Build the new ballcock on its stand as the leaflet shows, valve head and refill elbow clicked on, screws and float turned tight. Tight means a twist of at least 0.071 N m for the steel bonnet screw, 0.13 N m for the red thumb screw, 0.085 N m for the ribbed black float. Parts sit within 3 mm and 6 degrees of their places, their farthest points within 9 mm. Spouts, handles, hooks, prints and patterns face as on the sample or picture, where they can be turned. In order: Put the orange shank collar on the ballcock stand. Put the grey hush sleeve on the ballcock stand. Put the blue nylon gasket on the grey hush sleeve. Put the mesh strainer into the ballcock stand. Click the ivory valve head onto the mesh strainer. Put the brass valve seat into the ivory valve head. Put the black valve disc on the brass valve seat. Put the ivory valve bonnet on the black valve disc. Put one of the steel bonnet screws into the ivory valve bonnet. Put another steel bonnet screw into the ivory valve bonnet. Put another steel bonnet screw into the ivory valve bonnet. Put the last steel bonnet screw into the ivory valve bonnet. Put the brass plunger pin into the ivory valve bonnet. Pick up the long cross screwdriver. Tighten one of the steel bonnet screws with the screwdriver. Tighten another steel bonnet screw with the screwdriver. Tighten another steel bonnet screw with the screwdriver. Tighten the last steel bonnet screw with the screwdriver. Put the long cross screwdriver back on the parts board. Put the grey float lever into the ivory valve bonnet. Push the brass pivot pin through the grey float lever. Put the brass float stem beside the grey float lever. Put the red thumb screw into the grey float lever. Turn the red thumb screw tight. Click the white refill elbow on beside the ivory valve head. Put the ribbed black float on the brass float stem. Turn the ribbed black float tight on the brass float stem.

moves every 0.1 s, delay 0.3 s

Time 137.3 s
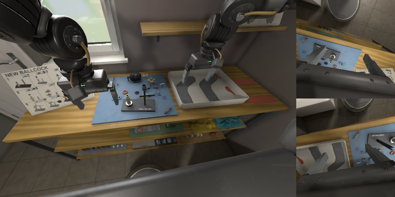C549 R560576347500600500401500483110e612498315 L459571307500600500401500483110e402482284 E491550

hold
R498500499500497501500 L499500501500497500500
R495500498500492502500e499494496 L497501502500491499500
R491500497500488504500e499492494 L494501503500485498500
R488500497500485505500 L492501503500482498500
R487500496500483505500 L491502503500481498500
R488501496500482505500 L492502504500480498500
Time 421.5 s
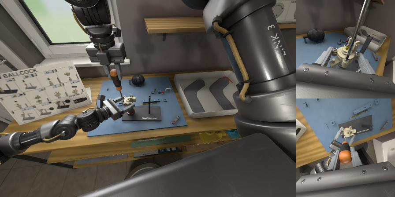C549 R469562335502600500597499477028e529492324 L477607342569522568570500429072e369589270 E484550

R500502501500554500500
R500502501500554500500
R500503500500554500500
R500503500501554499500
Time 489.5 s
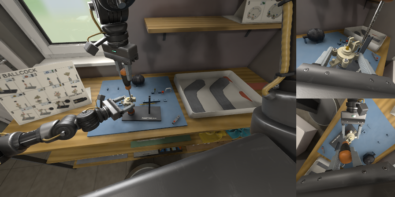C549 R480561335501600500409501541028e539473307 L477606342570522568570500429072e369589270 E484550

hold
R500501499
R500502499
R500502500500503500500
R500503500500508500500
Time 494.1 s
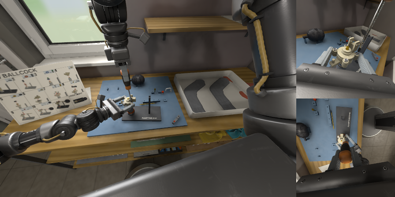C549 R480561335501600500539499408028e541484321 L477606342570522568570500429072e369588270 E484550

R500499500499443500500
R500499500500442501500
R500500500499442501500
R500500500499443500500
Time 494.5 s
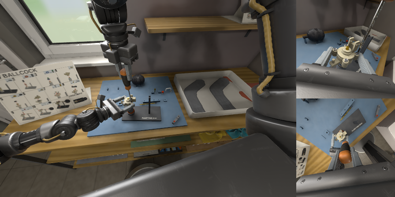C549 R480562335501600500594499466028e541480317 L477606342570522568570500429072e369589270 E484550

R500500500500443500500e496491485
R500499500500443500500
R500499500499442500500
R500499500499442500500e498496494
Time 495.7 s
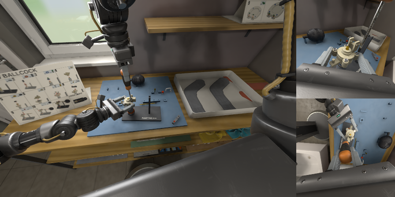C549 R480561335501600500449501586028e539473307 L477606342570522568570500429072e369589270 E484550

R500500500
hold
hold
R500500500
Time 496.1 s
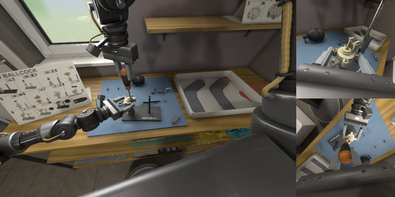C549 R480562335501600500405501532028e539473308 L477607342570522568570500429072e369589270 E484550

R500501500
R500502501500503500500
R500503500500508500500
R500503500501521500500
R500503500501537500500
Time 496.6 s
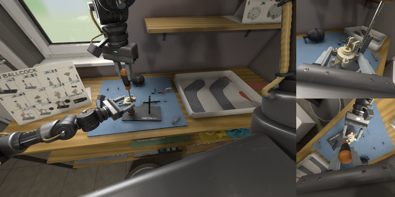C549 R480562335501600500405501530028e539473307 L477607342570522568570500429072e369589270 E484550

R500503500501548500500
R501503500501553500500
R501503501500554500500
R501502501500554500500
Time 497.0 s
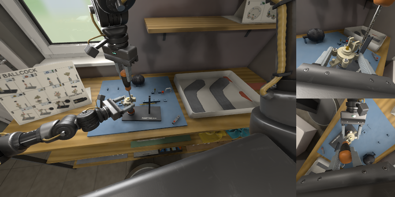C549 R480563335501600500423501564028e539476311 L477607342570522568570500429072e369589270 E484550

R501502500500554500500
R501502500501553500500
R500502500501553500500
R500502500500554499500
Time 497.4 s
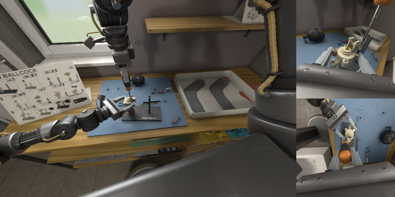C549 R480563335501600500479500598028e540478315 L477607342570522568570500429072e369589270 E484550

R500502500500554499500
R501501500500554500500
R501502500501554500500
R501502500500553500500
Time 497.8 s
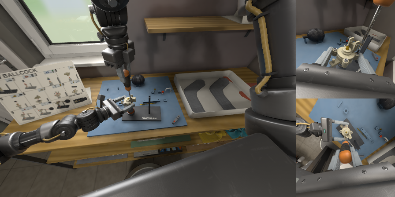C549 R480563335501600500553499585028e541482319 L477607342570522569570500429072e369589270 E484550

R500502500500553500500
R500502500500554499500
R500502500500554499500
R501502499501554500500
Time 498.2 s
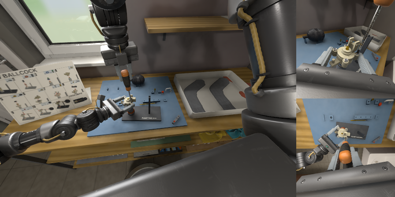C549 R480563335501600500597499525028e541486324 L477607342570522569570500429072e369589270 E484550

R501501499501553500500
R501502500500554500500
R500502500500554500500
R500502500500553500500
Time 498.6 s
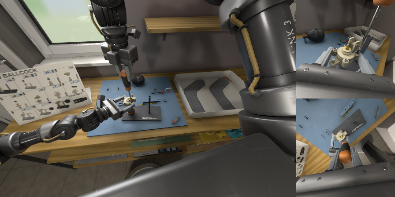C549 R480563335502600500587499451028e540490327 L477607342569522569570500429072e369589270 E484550

R500502500500554500500
R500502500500553500500
R500502500500553500500
R500502500500546500500
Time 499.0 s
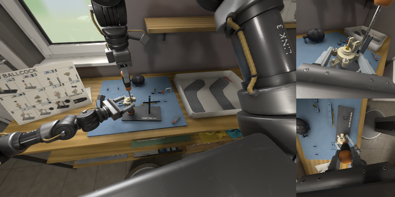C549 R480563335501600500528500404028e540493329 L477607342569522569570500429072e369589270 E484550

R500502500500526500500
hold
hold
R500497500500500500500
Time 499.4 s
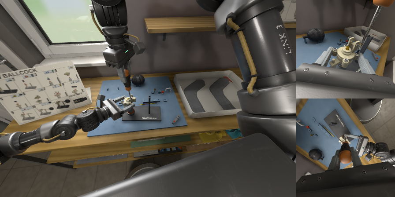C549 R480563335501600499457500410028e540493329 L477607342569522569570500429072e369589270 E484550

R500495500500496500500e500490492
R499495499500476500500e501478481
R500498499500456500500e501478481
R501499499499445500500
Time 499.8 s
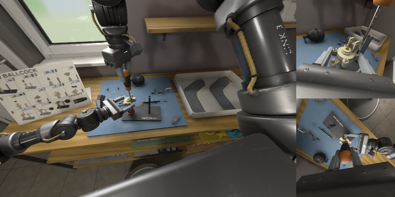C549 R480563335501600499450500413028e541493329 L477607342570522569570500429072e369589270 E484550

R500500501499443500500
R500500501499442500500
R500499500500443500500e500489489
R500499499500442500500
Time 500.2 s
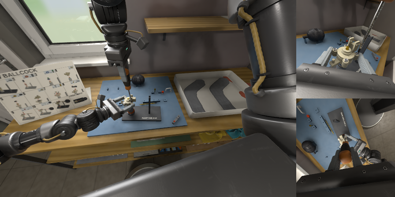C549 R480562335501600499499499400028e541485323 L477607342570522568570500429072e369589271 E484550

R500499500499442500500
R500500500499442500500e500490488
R500500500499443501500
R500499500499443501500
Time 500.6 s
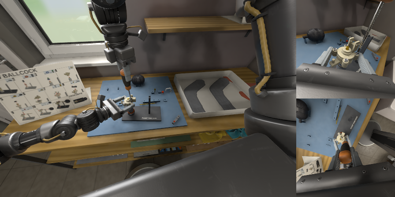C549 R480562335502600500573499431028e540482319 L477607342570522568570500429072e369589270 E484550

R500499500499443500500
R500500500499443500500e497490486
R500500500499443500500
R500499500499443501500
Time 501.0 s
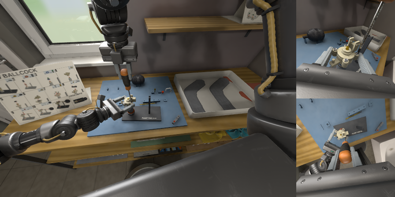C549 R480562335501600500600499506028e540478315 L477607342570522568570500429072e369589270 E484550

R500500500500443501500
R501500500500443500500e499496493
R501500500499442500500
R500499500499443500500e500500499
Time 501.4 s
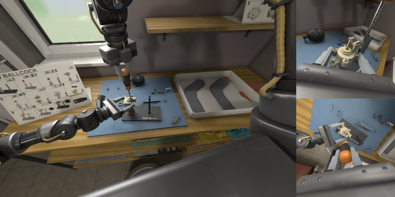C549 R480562335502600500563499577028e539474309 L477607342570522568570500429072e369589270 E484550

R500499500499442500500e501501501
R500500500499443500500e501501502
R500500500499442500500e500500501
R500500500499442500500
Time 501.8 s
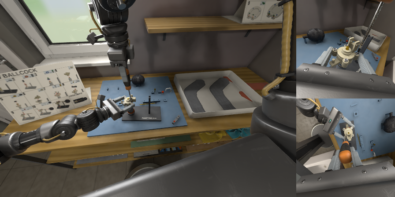C549 R480562335501600500487500599028e539473307 L477606342570522568570500429072e369589270 E484550

R500499500499446500500e501500501
R500499500499466500500
R500500500500487500500
R500500500500497500500
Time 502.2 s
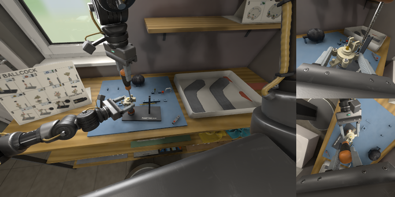C549 R480562335501600500418501558028e539473307 L477607342570522568570500429072e369589270 E484550

hold
hold
hold
R501501500
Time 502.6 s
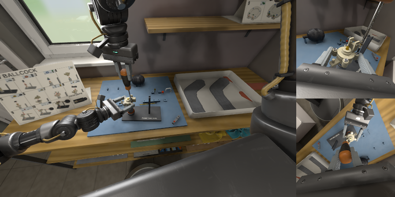C549 R480562335501600500405501530028e539473307 L477607342570522568570500429072e369589270 E484550

R501502499500503500500
R500503499500509500500
R500503500500521500500
R500503500501537500500
R500503500500549500500
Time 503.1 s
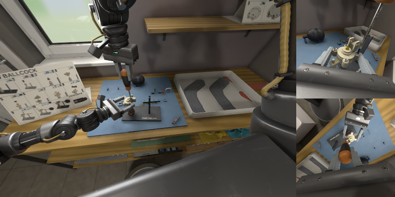C549 R480563335501600500406501535028e539474308 L477607342570522568570500429072e369589270 E484550

R500502500500553500500
R500502500500554500500
R501502500500553500500
R501502500500554500500
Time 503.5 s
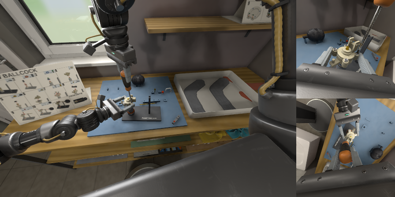C549 R480563335501600500437501577028e540476311 L477607342570522568570500429072e369589270 E484550

R501502500500554500500
R500502500500554500500
R500502500500554500500
R500502499500552500500
